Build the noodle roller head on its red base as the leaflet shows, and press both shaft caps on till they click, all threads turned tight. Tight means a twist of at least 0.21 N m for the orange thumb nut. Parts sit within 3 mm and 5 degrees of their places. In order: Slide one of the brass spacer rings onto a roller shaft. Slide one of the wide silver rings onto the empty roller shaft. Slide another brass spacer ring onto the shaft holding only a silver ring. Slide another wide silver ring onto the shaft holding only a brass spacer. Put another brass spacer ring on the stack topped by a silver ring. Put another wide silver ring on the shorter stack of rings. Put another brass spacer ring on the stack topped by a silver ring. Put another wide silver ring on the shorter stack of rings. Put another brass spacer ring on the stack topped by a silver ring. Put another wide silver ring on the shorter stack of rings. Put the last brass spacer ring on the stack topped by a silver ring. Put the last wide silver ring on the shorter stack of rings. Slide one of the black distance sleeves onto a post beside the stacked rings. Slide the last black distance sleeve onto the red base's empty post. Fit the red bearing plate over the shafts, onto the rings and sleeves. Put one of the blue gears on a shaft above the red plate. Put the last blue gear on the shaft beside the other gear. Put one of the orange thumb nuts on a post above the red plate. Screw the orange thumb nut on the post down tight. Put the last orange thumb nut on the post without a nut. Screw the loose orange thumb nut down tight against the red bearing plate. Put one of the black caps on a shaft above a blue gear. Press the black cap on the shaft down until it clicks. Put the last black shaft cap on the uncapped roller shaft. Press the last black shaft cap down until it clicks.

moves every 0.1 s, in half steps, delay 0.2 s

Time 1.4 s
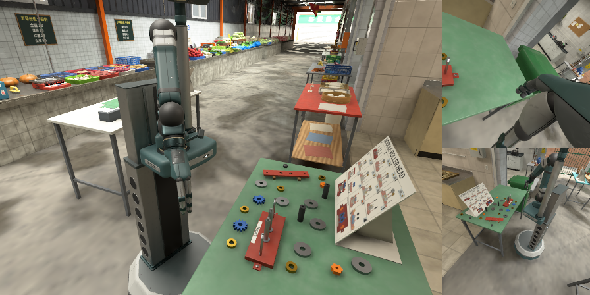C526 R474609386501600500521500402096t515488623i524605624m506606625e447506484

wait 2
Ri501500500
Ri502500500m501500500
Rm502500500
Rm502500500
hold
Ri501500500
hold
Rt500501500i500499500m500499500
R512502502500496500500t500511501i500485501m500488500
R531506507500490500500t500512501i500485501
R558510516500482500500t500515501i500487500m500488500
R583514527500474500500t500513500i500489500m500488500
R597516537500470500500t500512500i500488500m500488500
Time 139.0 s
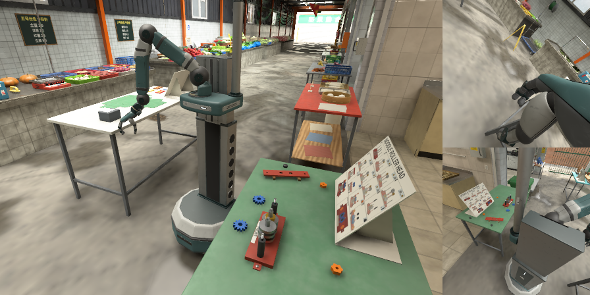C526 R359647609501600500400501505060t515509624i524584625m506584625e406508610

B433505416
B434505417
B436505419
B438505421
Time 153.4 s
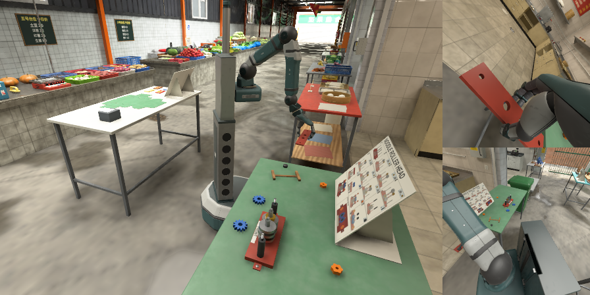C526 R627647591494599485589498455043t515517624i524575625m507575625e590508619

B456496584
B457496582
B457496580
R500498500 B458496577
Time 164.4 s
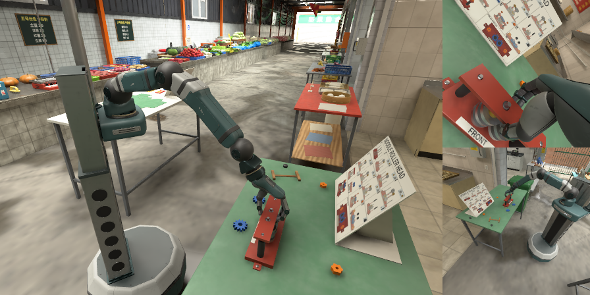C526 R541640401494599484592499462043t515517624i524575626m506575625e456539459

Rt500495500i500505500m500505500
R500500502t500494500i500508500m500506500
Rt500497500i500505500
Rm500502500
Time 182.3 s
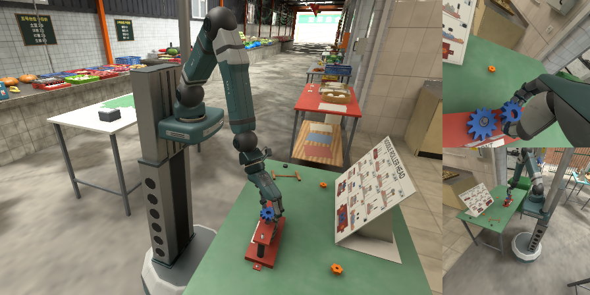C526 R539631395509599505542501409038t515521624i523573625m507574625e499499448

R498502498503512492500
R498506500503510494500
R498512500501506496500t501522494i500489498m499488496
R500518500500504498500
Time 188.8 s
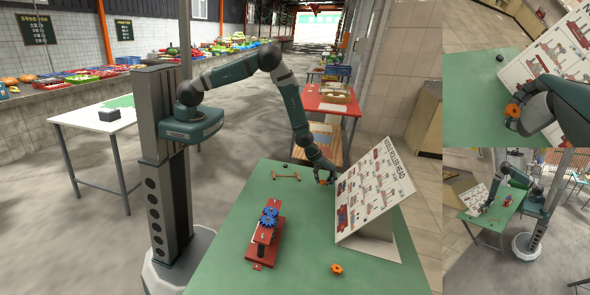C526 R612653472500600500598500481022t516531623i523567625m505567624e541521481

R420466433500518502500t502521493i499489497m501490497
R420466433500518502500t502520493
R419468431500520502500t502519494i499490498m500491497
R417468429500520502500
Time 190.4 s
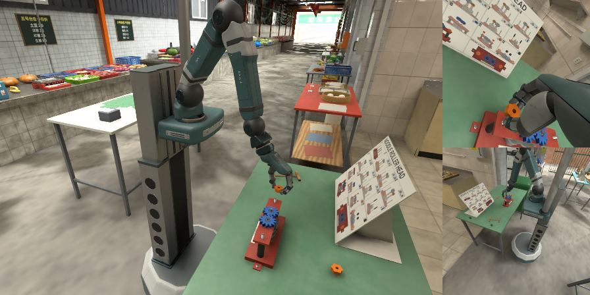C526 R550628423500600501572501430022t516530623i523567625m506567625e504493461

hold
hold
hold
R498508500
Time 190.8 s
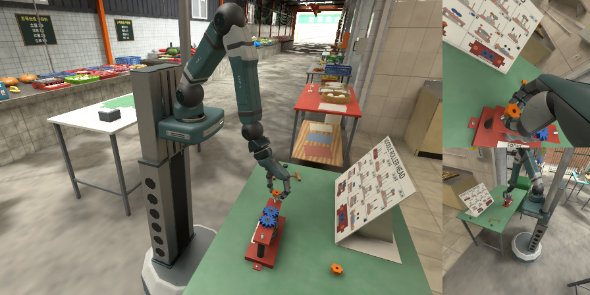C526 R549631422499600501571501430022t516530623i524567625m506567625e505495459

R498518502
R498520502
R500520500t501514496i499492498m500493497
R500518500t500505499i500497499m500497499
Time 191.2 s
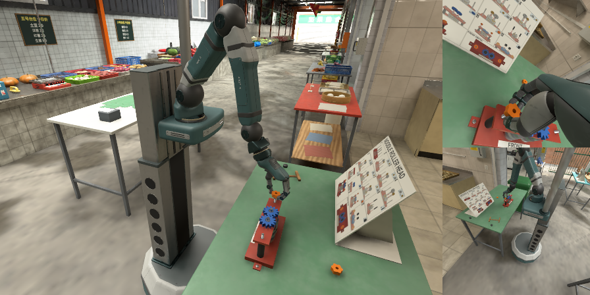C526 R549634422499600501571501430022t516530623i524567625m506567625e507497457

R500516500t500499500i500501500m500501500
R500510500t500497500i500503500m500503500
Rt500496500i500505500m500505500
Rt500492500i500507500m500507500
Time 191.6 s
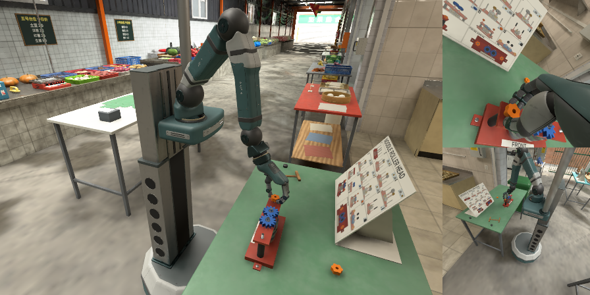C526 R549637422499600501571501430025t516528624i524568625m506568625e509499455

Ri500504500m501504500
hold
R517498493
R541494487500496500500
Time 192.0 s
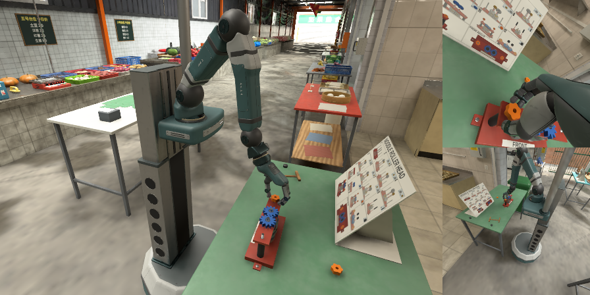C526 R549637422499600501571501430039t516521624i524575625m506575625e509500455

R545496486
R535496486498496498500t500503500
R525498482t499509500
R519498475498500500500t497512500
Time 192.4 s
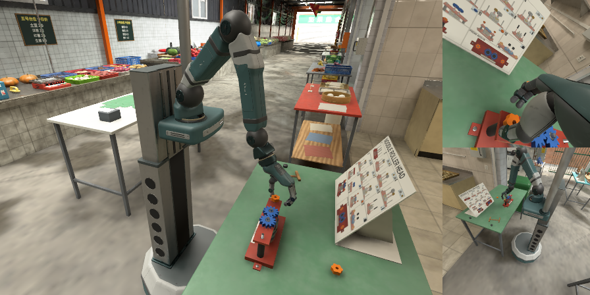C526 R555637420499600501573501432048t517511624i524575625m507575625e511501455

R509500471500504500500t494514499
R499500469500506500500t491515499
R486500475500506500500
R478500486498504500500t487503499
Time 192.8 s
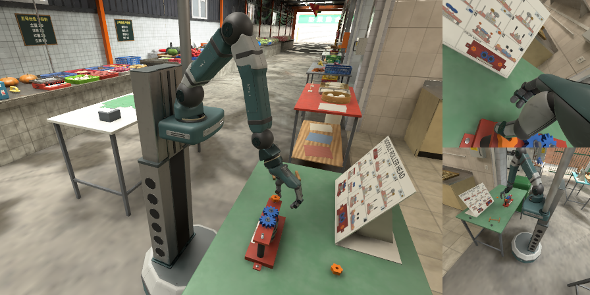C526 R558637416500600501572501430040t525520624i524575625m507575625e511502454

R474500498498504500500t491498500
R475500506t494495500
R478502512t498493501
R484502520t501492501
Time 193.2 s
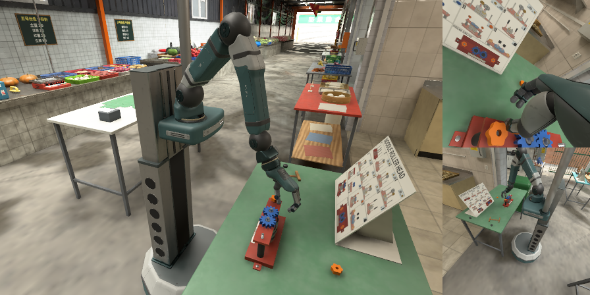C526 R554637413500600501569500428031t510528623i524575625m507575625e509501453

R494500525500496500500t504491501
R503500527500494500500t506491501
R514500523500494500500t509492501
R526500517500494500500t512497501
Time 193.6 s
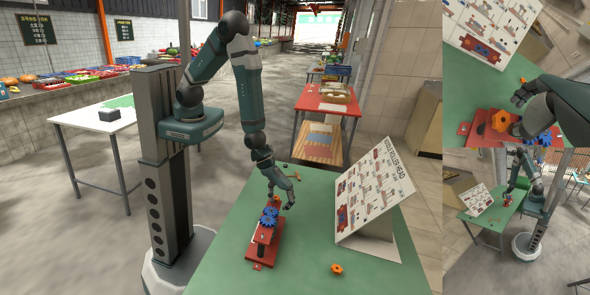C526 R551637416500600500570500429036t505524623i524575625m507575625e509500454

R530500505t513502501
R529500495500498500500t512507501
R525498484t508511500
R518498477t503513500
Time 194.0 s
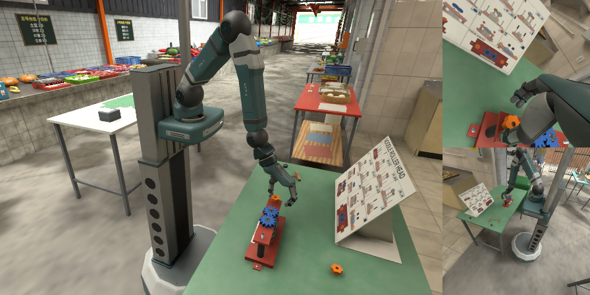C526 R555637420500600501573501432051t516509624i524575625m507575625e511501455

R507500473500504498500t499513499
R497500471500506498500
R488500476500506500500t492507500
R478500484500504500500t490502500
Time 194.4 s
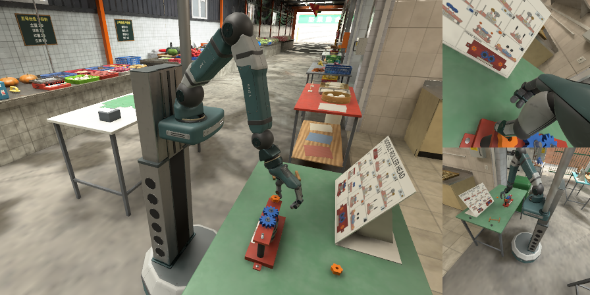C526 R558637416500600501573501431041t526518624i524575625m507575625e512502454

R474502496498504500500t491497501
R473502503t490493501
R477502514t491489501
R482502523t494486502
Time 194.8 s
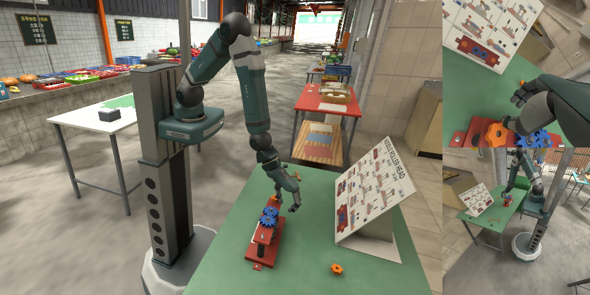C526 R554637412500600500569500428028t518531623i524575625m507575625e509501453

R491504529502498500500t498484502
R503504529500496500500t503484502
R514502525500494500500t507488501
R523500518500494500500t511495501
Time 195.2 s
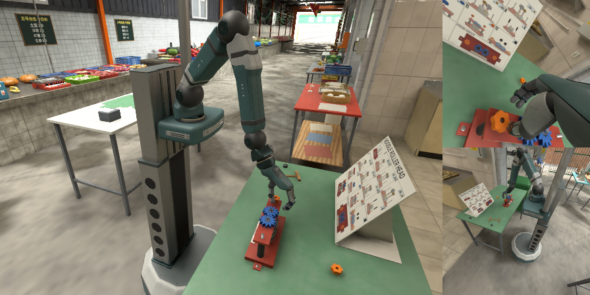C526 R551637417500600501570501429039t504520623i524575625m507575625e509501454

R527498507500494500500t511500501
R527498495t510505501
R523500484t507509500
R518500477t504512500
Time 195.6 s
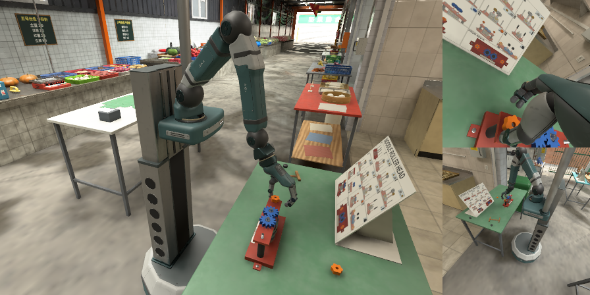C526 R555637420500600501573501432052t512508624i524575625m507575625e511501455

R509500473500504500500t500515499
R499500469500506500500t497516499
R488500476498506500500t495512499
R481498480498504500500t490509499
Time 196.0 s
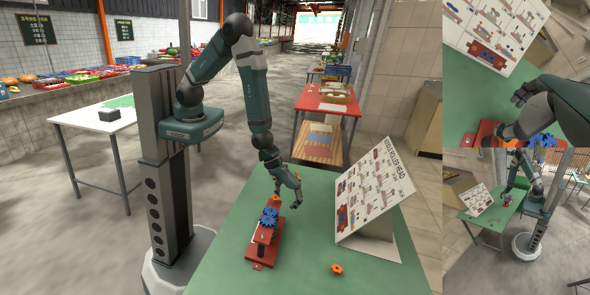C526 R558637416499600501572501431046t525513625i524575625m507575625e512502454

R475500494498504500500t490502500
R473500503t488497501
R477502514t488493501
R484502524t490488502
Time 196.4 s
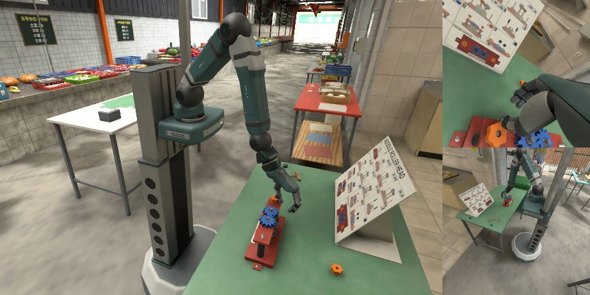C526 R554637412500600500569500428028t520531622i524575625m507575625e509502452

R493504529502496500500t495486502
R503504529500494500500t500484502
R514502525500494500500t504486502
R523500518500494500500t511491502
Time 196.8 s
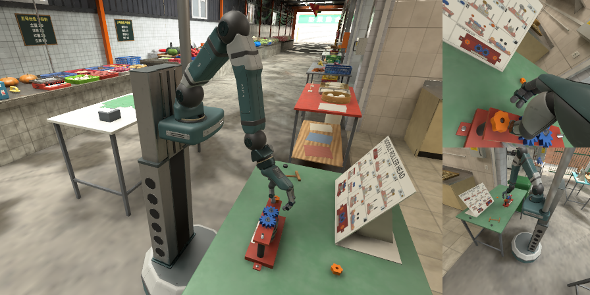C526 R551637416500600501570500428032t504527622i524575625m507575625e509501453

R527500507500496500500t512498502
R527500495500498500500t514504501
R525500484t512510500
R520500477t508514500
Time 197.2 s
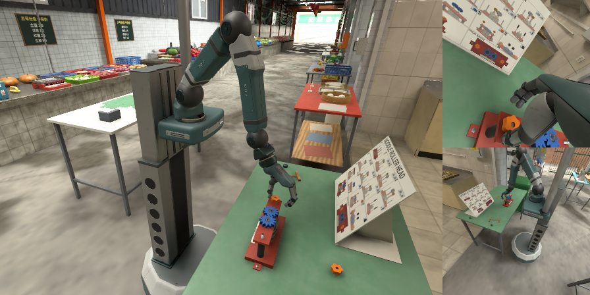C526 R555638420500600501573501432054t510506624i524575625m507575625e512501455

R509500471498504498500t502517499
R499498469500506498500t498517499
R488498474500506500500t496512499
R480500476500506500500t493508500
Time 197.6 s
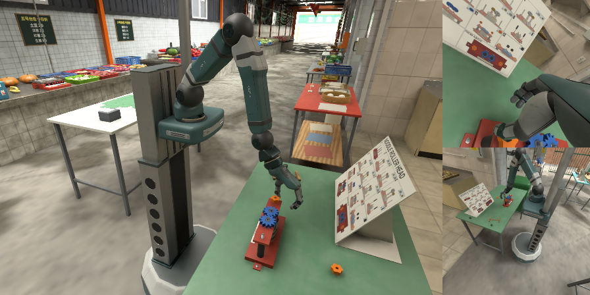C526 R558638416500600501572501431046t526514625i524575625m507575625e512502454

R473500489t492501500
R469502503498504500500t490497501
R473502516t489493501
R479502527500498500500t491489501
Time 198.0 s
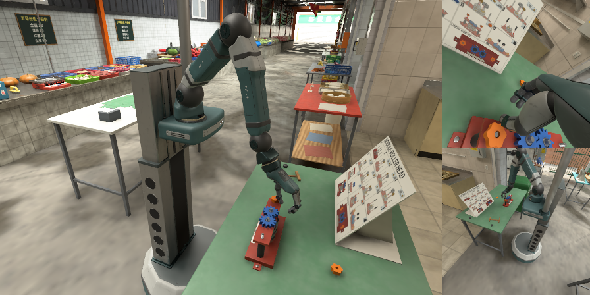C526 R554637412500600501569501428029t521530623i524575625m507575625e509502452

R492502533500496502500t495487502
R504502535500494500500t500486502
R517502529500492500500t504489501
R527500521500492500500t508494501
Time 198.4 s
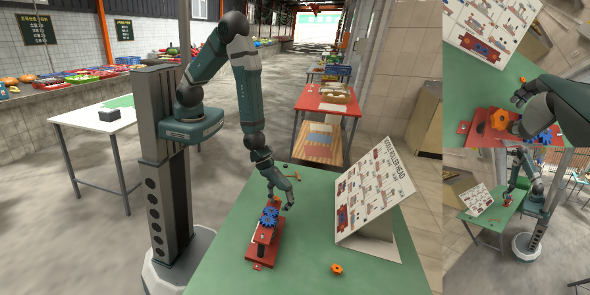C526 R551638417500600501570500429037t506523623i524575625m507575625e510501454

R533500508500494500500t510499501
R534500494500496500500t509504501
R529500483t507508500
R523500474500502500500t504511500
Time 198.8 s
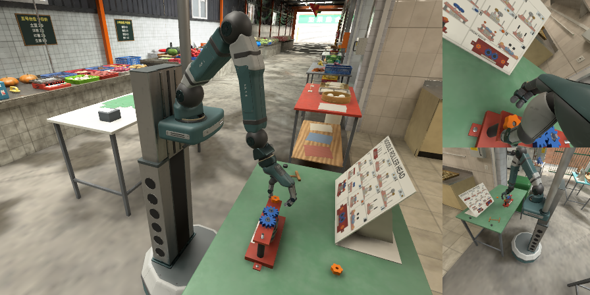C526 R555638420500600501574501432051t513509625i524575625m507575625e512502455

R510500467500504500500t500513499
R498498465500506500500t496512499
R485498471498506498500t494510499
R473500479498506500500t492504499
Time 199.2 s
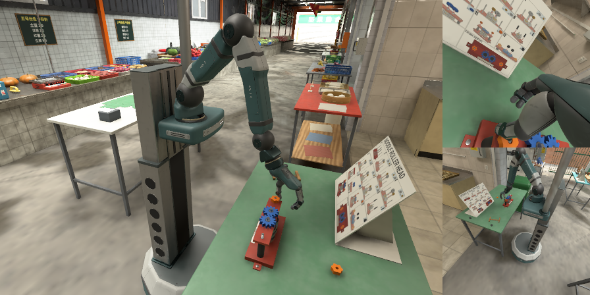C526 R559638415499600501572501431042t525517625i524575625m507575625e512503453

R469502493500506500500t492500500
R469502505t493496500
R473500518t495494501
R479500527t498491501
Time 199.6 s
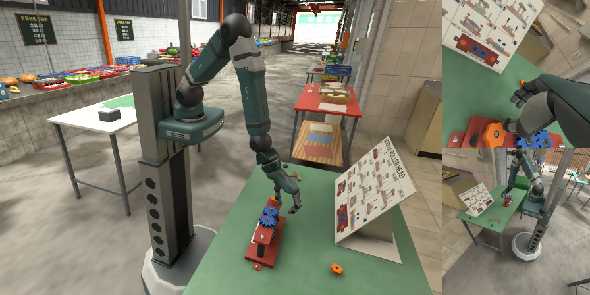C526 R554638412500600501569501428032t517528623i524575625m507575625e510503452

R493502531500496500500t501490502
R505502531500494500500t503490502
R508500524t507492501
R506500511500498500500t510495501
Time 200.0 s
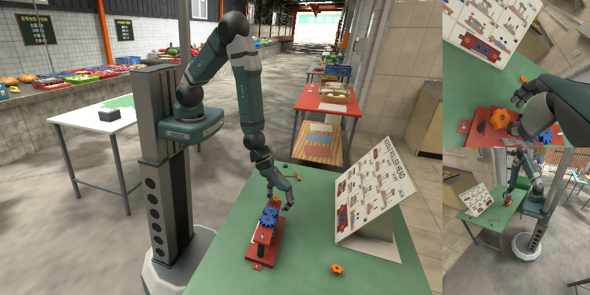C526 R550638417500600501570501429038t507521623i524575625m507575625e510501454

Rt509500500
Rt506502500
Rt504504500
Rt502505500
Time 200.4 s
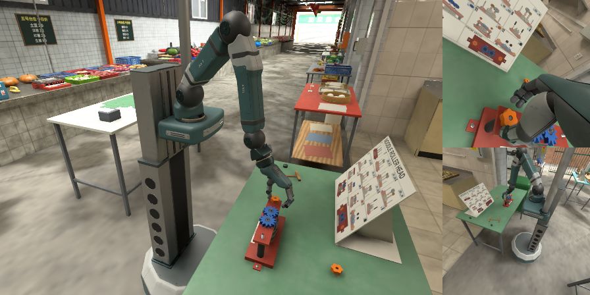C526 R551638419500600501571501430046t515513625i524575625m507575625e510501454

R506500503t502506500
R517500507500496500500t501507500
R527500509500494500500t501508499
R533498500500494500500t500509499
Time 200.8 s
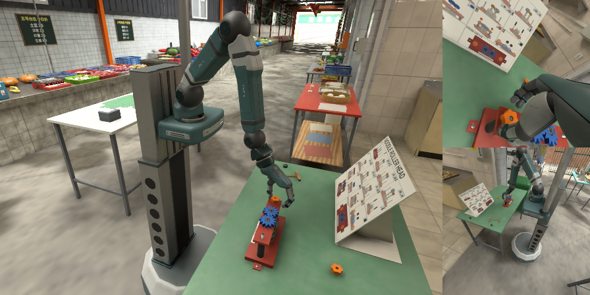C526 R552638420500600501572501431046t517514625i524575625m507575625e511501455

R530500489t499510499
R524500478
R515500470500502500500t496510499
R502500468500506500500t495505499
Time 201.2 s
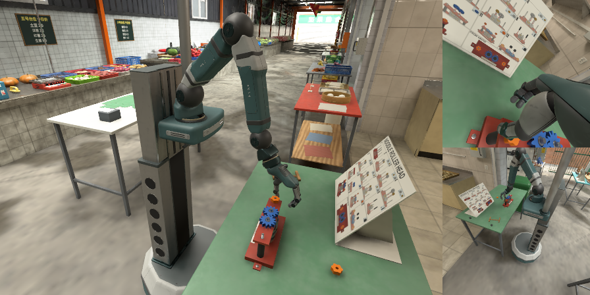C526 R558638418499600501574501432039t520520624i524575625m507575625e513502455

R489500470500508500500t494502499
R477500478498508500500t496499500
R470500487498506500500t498496501
R466500496500506500500t500494501
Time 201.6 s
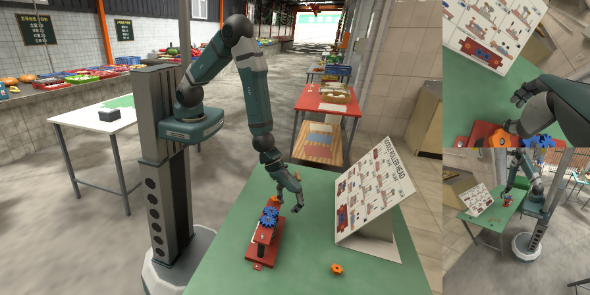C526 R557638413500600501571501429034t515525623i524575625m507575625e512503453

R466500506t501493501
R468500521t501491501
R478500533500498500500t502491501
R493502541500494500500
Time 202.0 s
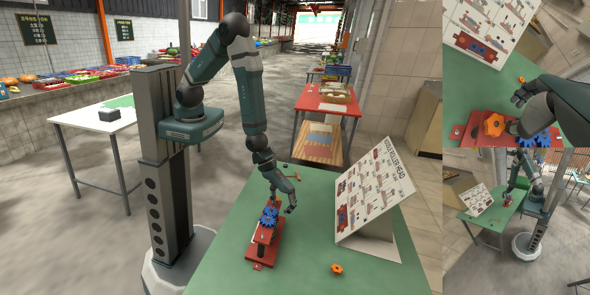C526 R550638413500600501568501427037t513522624i524575625m507575625e509501452

R506502538498490502500t503496500
R506500523493482505500t501500500
R502500511488478508500t500502500
R501500506486476510500t500503500
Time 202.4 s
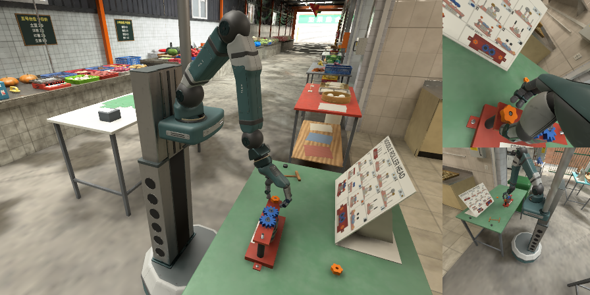C526 R550638420498600498574500433044t516516624i524575625m507575625e510500455

R501500506486476510500
R499500506486478510500
R499500506486478510500
R499500506486476510500
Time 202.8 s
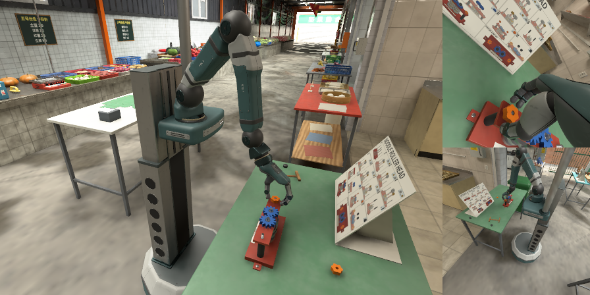C526 R549638421493599487585499447041t516518624i524575625m507575625e510500455

R499500504488480508500
R500500502493490503500
hold
hold
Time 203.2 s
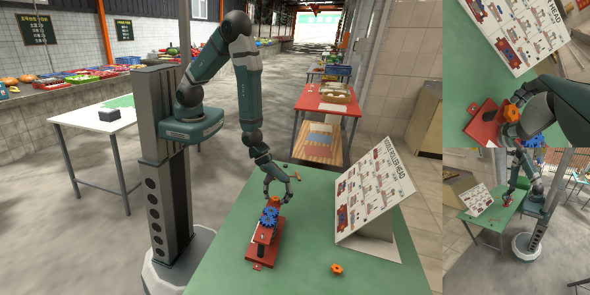C526 R549638422490597478591500458041t516518624i524575625m507575625e511500456

Rt500510500i500491500m500491500
Rt500512500i500489500m500489500
Rt499512500i500488500m500489500
Rt500500499i499499499m500502500
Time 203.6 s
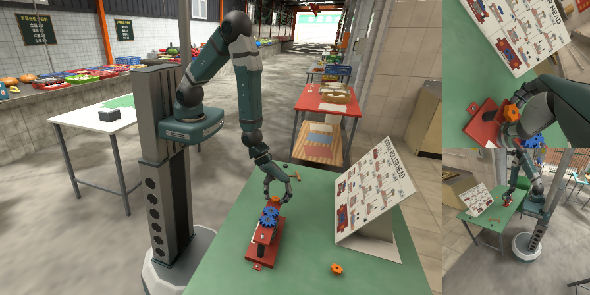C526 R549638422490597478591500458028t516525625i524570626m507568625e511500456

Rt500504498i499498499m500501499
Rt501509497i499497499m500497498
R500500500t501512498i499493499m500493499
Ri499492499
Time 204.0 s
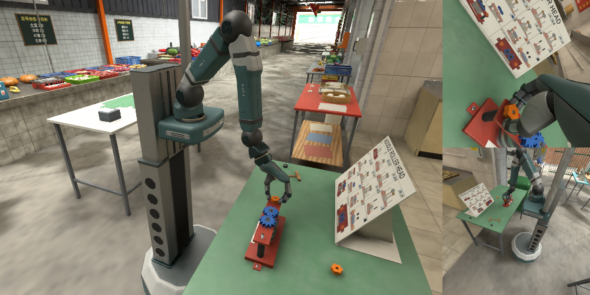C526 R549638422490597478591500458024t515528624i524567626m507566625e511500456

Rt501512497i499492498m499493498
Rt501514497
Rt501515496i499492498
R500500500502504498500
R498500498509514495500t502517495i499491498m500492497
R499500496516522493500
R499500496518526491500t503519495i499490498m500491497
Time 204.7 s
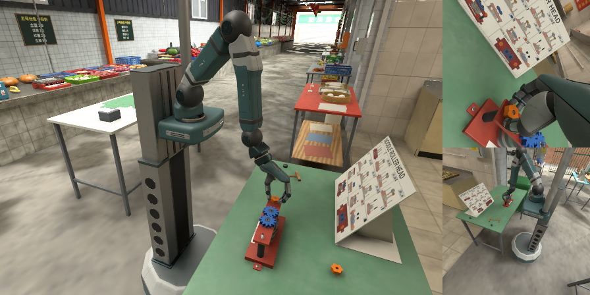C526 R549638422491598481589500454023t514528624i524567626m506566625e511500456

R499500496516528491500t504520494i499490497
R496500497516528489500t505521493m500490496
R496500497514528488500t506522493i498490497
R496500497514528488500t506523493m499489496
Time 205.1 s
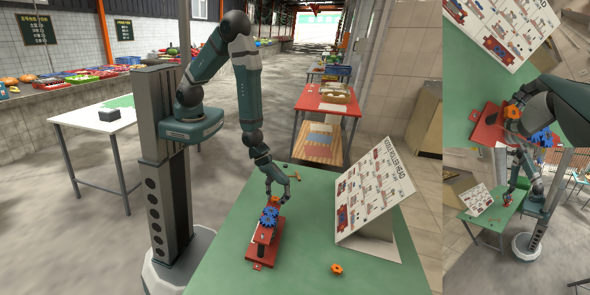C526 R549638422496600495578500438023t513528624i524566625m507566625e510500455

R496500497514528488500t506524492i498489497
R496500497513528486500
R496500497513528486500t507526491i498487496m499488496
R496500497511528486500
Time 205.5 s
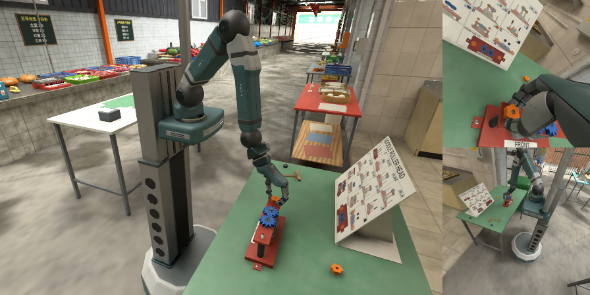C526 R549638422505600505564500423022t512528624i524566626m506566625e509500454

R496500497511528484500t509527490m500487495
R496500499511528484500t509528490i497486495m500487495
R498500500509522485500
R500500500504512490500t510529489i497484495m500485495
